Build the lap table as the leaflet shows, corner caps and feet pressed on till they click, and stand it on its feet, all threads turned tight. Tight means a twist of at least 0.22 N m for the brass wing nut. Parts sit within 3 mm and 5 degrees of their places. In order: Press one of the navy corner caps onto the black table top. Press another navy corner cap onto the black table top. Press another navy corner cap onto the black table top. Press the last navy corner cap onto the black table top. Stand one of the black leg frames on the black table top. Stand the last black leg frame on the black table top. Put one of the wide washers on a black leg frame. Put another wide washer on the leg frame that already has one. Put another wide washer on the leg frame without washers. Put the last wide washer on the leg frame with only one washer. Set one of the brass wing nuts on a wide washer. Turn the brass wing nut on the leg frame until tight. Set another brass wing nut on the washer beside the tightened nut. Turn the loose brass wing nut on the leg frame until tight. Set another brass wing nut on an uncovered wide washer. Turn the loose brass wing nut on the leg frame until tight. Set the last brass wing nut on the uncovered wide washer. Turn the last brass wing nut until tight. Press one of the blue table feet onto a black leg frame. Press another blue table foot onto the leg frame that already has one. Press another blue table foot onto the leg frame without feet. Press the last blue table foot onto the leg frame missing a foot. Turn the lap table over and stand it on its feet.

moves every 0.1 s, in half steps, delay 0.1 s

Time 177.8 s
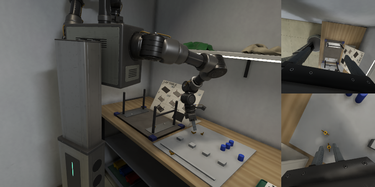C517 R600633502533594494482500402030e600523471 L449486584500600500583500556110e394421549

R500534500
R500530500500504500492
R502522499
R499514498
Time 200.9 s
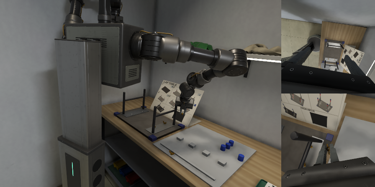C517 R575609513509589545596504473013e608515441 L449486584500600500583500556110e394421549

R387480551504444495500
R385500558503442493500e479510607
R387520561500442493500
R391530561497444492500
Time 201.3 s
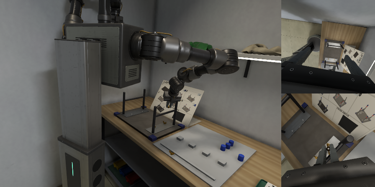C517 R552604524493587549599500514013e605516458 L449486584500600500583500556110e394422549

R395536559495446493500
R395540559495446493500e434522616
R395542556495448493500
R392542555493448493500
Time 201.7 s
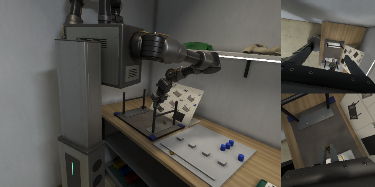C517 R530611537479589541586496552013e595521483 L449486584500600500583500556110e394422549

R394542554493448493500
R395538556493448493500
R394538554491448494500
R402538551491450494500e380508583
